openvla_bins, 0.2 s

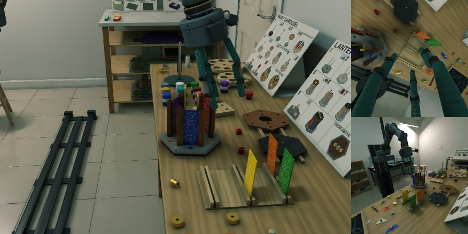R 116 -52 849, 31 88 36, 94 -22 -27, 72. Base. Camera 1360, 0 -90 -43

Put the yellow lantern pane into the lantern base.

147 147 104 128 112 119 143 128 128 128
